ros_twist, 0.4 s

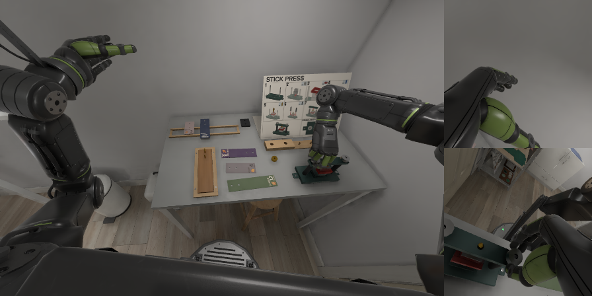R 447 -312 123, 0 0 -100, -100 -2 0, 24, tips 15 27 125, 24 65 126, 6 67 125, -10 40 66, -22 39 59. L 492 300 457, 85 -53 -5, -53 -85 4, 96, tips 15 12 123, 21 -106 124, 4 -106 125, -13 -107 122, -28 -104 102. Base. Camera 100 8 577, 63 6 -78, 10 -100 0

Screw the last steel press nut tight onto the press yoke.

right_twist: {linear: {x: 0.000, y: 0.000, z: 0.000}, angular: {x: 0.00, y: 0.00, z: 0.00}}
right_gripper: {position: 0.007}
right_thumb: {thumb_x: 0.001, thumb_y: 0.012, thumb_z: -0.004}
right_index: {index_x: -0.001, index_y: -0.010, index_z: -0.002}
right_middle: {middle_x: 0.000, middle_y: -0.008, middle_z: 0.000}
right_ring: {ring_x: 0.000, ring_y: 0.000, ring_z: 0.000}
right_little: {little_x: 0.000, little_y: 0.000, little_z: 0.000}
left_twist: {linear: {x: 0.000, y: 0.000, z: 0.000}, angular: {x: 0.00, y: 0.00, z: 0.00}}
left_gripper: {position: 0.096}
left_thumb: {thumb_x: 0.000, thumb_y: 0.000, thumb_z: 0.000}
left_index: {index_x: 0.000, index_y: 0.000, index_z: 0.000}
left_middle: {middle_x: 0.000, middle_y: 0.000, middle_z: 0.000}
left_ring: {ring_x: 0.000, ring_y: 0.000, ring_z: 0.000}
left_little: {little_x: 0.000, little_y: 0.000, little_z: 0.000}
cmd_vel: {linear: {x: 0.000, y: 0.000}, angular: {z: 0.000}}
